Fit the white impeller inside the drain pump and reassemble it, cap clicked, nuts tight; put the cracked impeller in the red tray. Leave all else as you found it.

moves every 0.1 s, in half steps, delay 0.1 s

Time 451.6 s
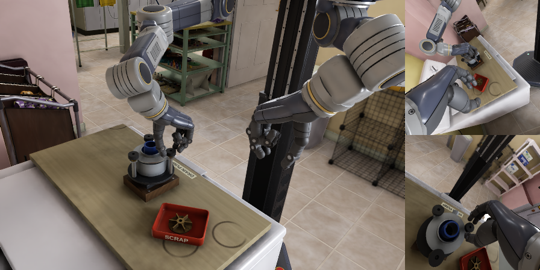C529 R487605413500600501575499566023t515528625i524566625m506566625r490540566l479539560e470544468 L535573363499600500570500429030t515476624i524431625m506431625r490460566l479460559e612539384

R497500506499588501500t500500499i500496500m500496500e418514571
R499500507499606499500t501503499i499500500m499500500
R499498507499610499500t501508498i499498499m500499499r500500499l500500498e420520598
R499498504499610499500t502512497i499497498m500497498r500500497l501500497
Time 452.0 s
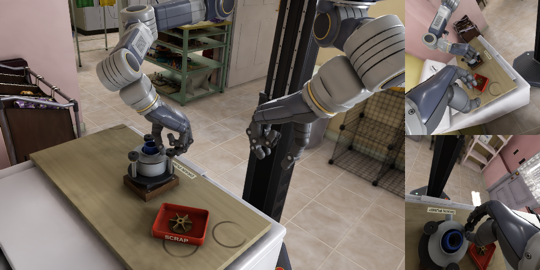C529 R486605414499600500600501507020t514529624i524564625m506564625r490540566l479539560e452547486 L534573363499600500570500429030t515476624i524431625m506431625r490460566l479460559e612539384

R501498504499608499500t502510498i499495499m500495498e447504594
R503498503499598499500t502508498r500500497l501500497e459482575
R503498503499588499500r500500497e471462552
R501498501500580500500r500500497l500500497
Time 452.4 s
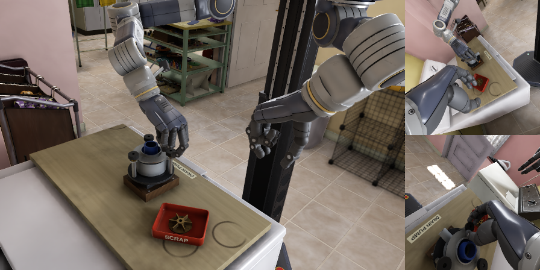C529 R486605414500600500581501441018t515531624i524564625m506564625r490540563l479539557e444546501 L534573363499600500570500429030t515476624i524431625m506431625r490460566l479460559e612539384

R501498501500570500500r500500497e489440514
R501498501499562499500
R501498504499560499500t501509498r500501497l500501498e501470496 Le496502499
R503498503500564500500e501518496 Le496500499
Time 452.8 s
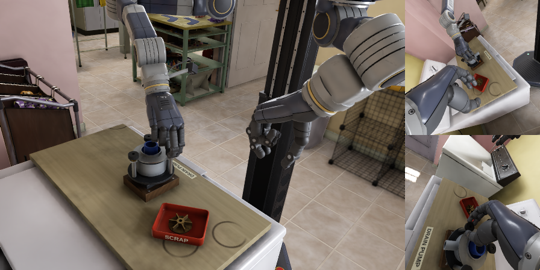C529 R486605414500600501534501406018t515531624i523564625m506564625r490540559l479539554e441533504 L535573363499600500570500429030t515476624i524431625m506431625r490460566l479460559e612539384

R501498501500570500500e506564494
R500498503499574499500r499501499l500501499
R500498503499584499500
R500498500500598500500
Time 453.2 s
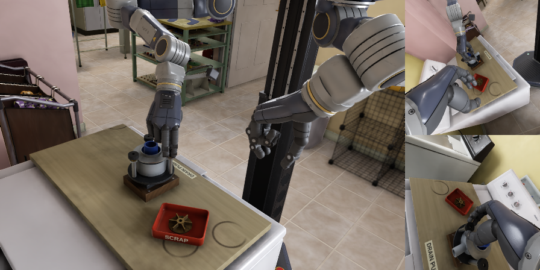C529 R486605414501600500481500402018t515531624i523564625m506564625r490541557l478541552e443544501 L534573363499600500570500429030t515476624i524431625m506431625r490460566l479460559e612539384

R500498500501606501500r500502499l500501499e546530419
R499498501501608501500e559524412
R500498503500580503500
R500498503500538503500
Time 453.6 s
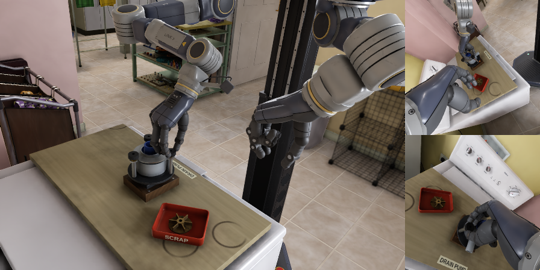C529 R487605414500600500419500442018t514531624i523563625m506564625r490543556l478542551e454549485 L535573363499600500570500429030t515476624i524431625m506431625r490460566l479460559e612538384

hold
hold
hold
R497498503500498500500t501504499i500498499m500498499
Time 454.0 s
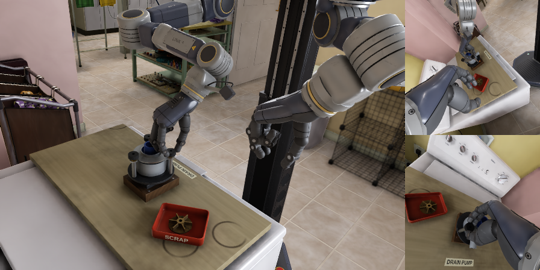C529 R487605414500600499414499450018t514531624i523563625m506564625r490543556l478542551e455550483 L534573363499600500570500429030t515476624i524431625m506431625r490460566l479460559e612539384

R499498501500488500500t499500500i500501500m500501500
R500496503500452500500t500499500i500502500m500502500e469480534
R499496504501412499500t500498500i500503500m500503500
R497496506501396499500t500497500i500504500m500504500e448476581
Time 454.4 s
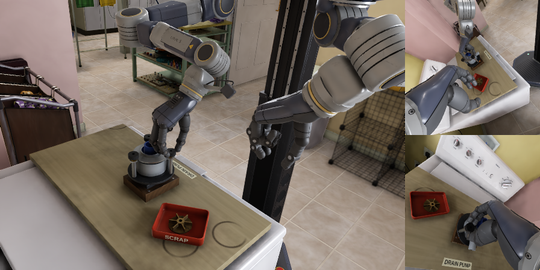C529 R487605413500600500429500429022t514528625i523565625m506565625r490543556l478542551e448547491 L535573363499600500570500429030t515476624i524431625m506431625r490460566l479460559e612539384

R499496504500396500500m500502500e455474579
R501496504499408499500t500498499r500499502l500499501e471460555
R503496503499422499500r500498504l500498504
R501496501499428499500t501499500r500499503l501497504
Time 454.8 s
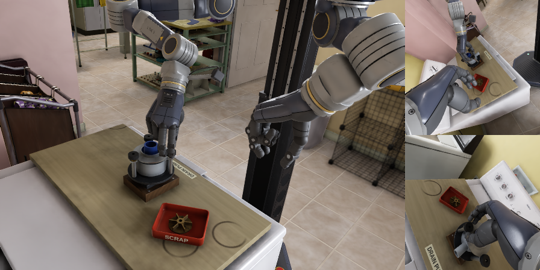C529 R486604414500600501495501400027t514526624i523568625m506568625r490542557l478541551e441539504 L534573363499600500570500429030t515476624i524431625m506431625r490460566l479460559e612539384

R500498503499432499500r500499506l501499505
R499498501500434500500
R499498501500434500500r500500503l500500503
R501498504499430499500r500500502e510534484
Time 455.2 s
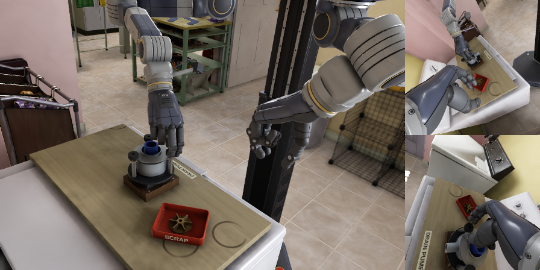C529 R486604413499600501545501411028t515525625i523568625m506568625r490541563l478539557e441542506 L535573363499600500570500429030t515476624i524431625m506431625r490460566l479460559e612539384

R501498504499424499500r500500502l500500502
R503498503500418500500e524526453
R503502503500408500500l501500501
R501502501500398500500r500499501e548504412
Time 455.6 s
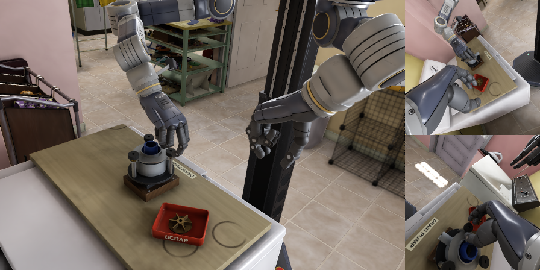C529 R486604414500600501587500451028t515525625i523568625m506568625r490541565l478539559e446548496 L534573363499600500570500429030t515476624i524431625m506431625r490460566l479460559e612539384

R500504503500392500500
R500502503499390501500
R501502504499390501500e591478394
R500500503500394503500
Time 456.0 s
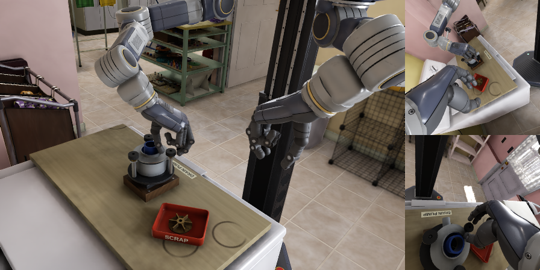C529 R487605413501600500595499530028t515525625i523568625m506568625r490540566l479539560e462545475 L534573363499600500570500429030t515476624i524431625m506431625r490460566l479460559e612539384

R499498504500428503500
R500498506501472501500
hold
hold
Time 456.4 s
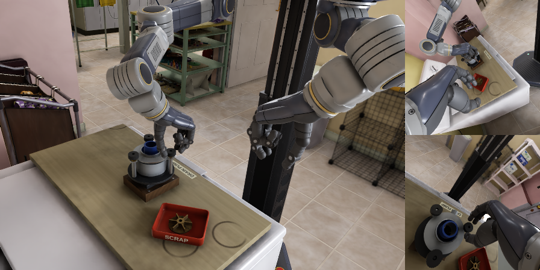C529 R487605413501600501574499567028t515525625i523568625m506568625r490540566l479539560e471543467 L535573363499600500570500429030t515476624i524431625m506431625r490460566l479460559e612539384

hold
hold
Rt500506500i500495500m500496500
R500498506499510501500
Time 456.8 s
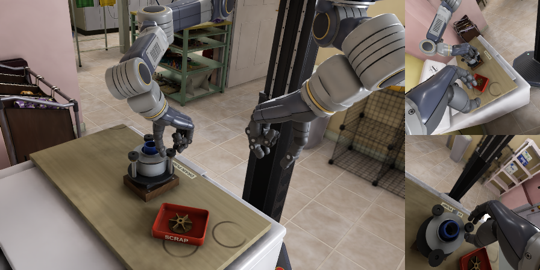C529 R487605413500600501575499567028t515525625i523568625m506568625r490540566l479539560e471543467 L534573363499600500570500429030t515476624i524431625m506431625r490460566l479460559e612539384

R499500504499548501500t500506500i500495500m500496500e455506534
R497500506500588500500t500500499i500499500m500496501
R499500507499606499500t501503499i500498499m500499500e410520591
R499500507499610499500t502508498i499496499m500499499r500501498l500500498
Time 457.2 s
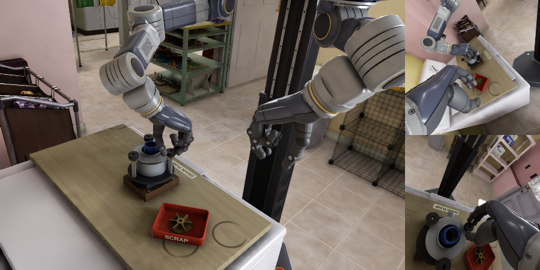C529 R486605413499600500596500527020t514529624i524564626m506563626r490540566l479539560e456546481 L535573363499600500570500429030t515476624i524431625m506431625r490460566l479460559e612539384

R500498506500610500500t502511498i499495499m500498498r500500497e433514602
R501498504499608499500m500496498r500500497l501500497
R501498504499598499500i499494498m500495498r500500497e459484575
R501498504497586500500r500500497l501501497e471456550
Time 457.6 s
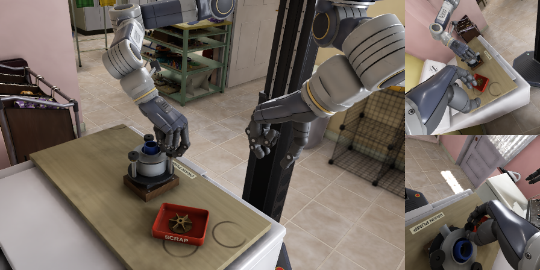C529 R486605414500600501585500448018t514531624i524564625m506563625r490540563l479539557e444546501 L534573363499600500570500429030t515476624i524431625m506431625r490460566l479460559e612539384

R501498504499578501500r500500497
R501498504500570500500r500500497l500500498
R500498503499562499500r500500497l500500498
R501498504500560500500e500468494
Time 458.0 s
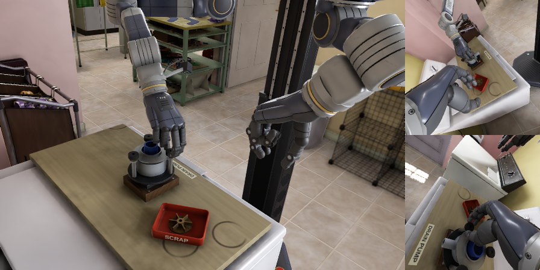C529 R486605414500600501544501410018t514530624i524563625m506563625r490540560l479540554e441534505 L535573363499600500570500429030t515476624i524431625m506431625r490460566l479460559e612539384

R501500504500564500500t502507498i500496499m500497499r500501498l500501498e501508493 Le497502500
R503498503500568500500t502507498e506550491
R501498501500570500500t502509498i499495499l500501499e511564483
R500498503500580500500t502510498m500496499r499501499l500501499
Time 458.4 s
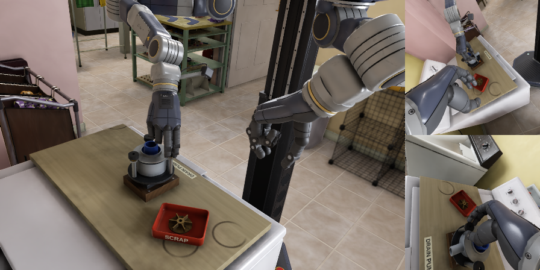C529 R486605414500600501497501400018t515530624i524563625m506563625r491541557l479541552e442541503 L534573363499600500570500429030t515476624i524431625m506431625r490460566l479460559e612539384

R500498503499596501500e531528438
R501498501499604501500i499494498m500496498r500501499
R500498500500608500500r500502499e559526412
R500498503501586501500
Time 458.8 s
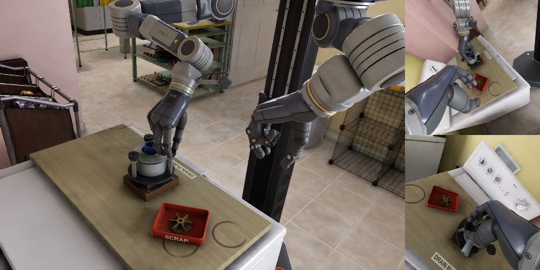C529 R487605414501600499432500427018t514530625i524563625m506563625r490542556l478542551e451547488 L535573363499600500570500429030t515476624i524431625m506431625r490460566l479460559e612539384

R500498503501542501500
R499498504501512501500
Rt504511497i499496499
hold
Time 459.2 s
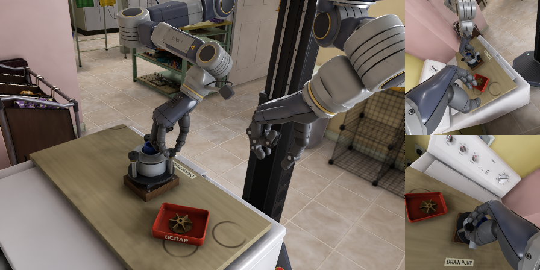C529 R487605414500600499414500449018t514530625i524563625m506563625r490543556l478542551e454549484 L535573363499600500570500429030t515476624i524431625m506431625r490460566l479460559e612539384

Rt503507498i499497499m500498499
Ri499496499r500500501l500500501
R497498503t501507498
hold
hold
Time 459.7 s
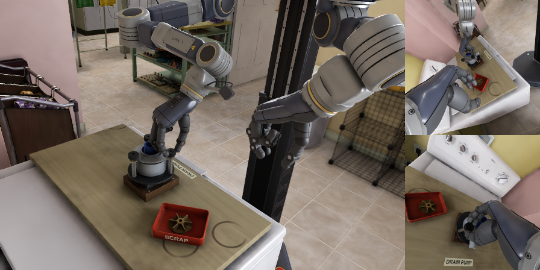C529 R486605414500600500414500449018t516530625i523563625m506563624r490543557l478542552e454549484 L535573363499600500570500429030t515476624i524431625m506431625r490460566l479460559e612539384

R497498503500498500500t501506498i500497499
R499498501500490500500t500502500i500499500m500499500
R500496503500452500500t500499500i500501500m500501500e469486537
R499494504499412499500t500498500i500503500m500503500e449474568
